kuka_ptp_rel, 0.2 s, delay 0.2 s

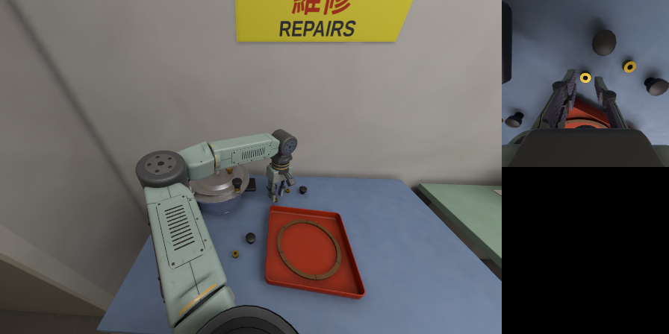R joints -35 103 93 100 78 85 92, 722 -133 43, 0 0 -100, 40 -92 0, 32. Torso joints 618. Base. Camera 243 -4 560, 79 -4 -61, -5 -100 0

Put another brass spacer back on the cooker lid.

PTP_REL {A1 0.11, A2 -0.82, A3 0.99, A4 0.17, A5 0.96, A6 -0.84, A7 -0.16}
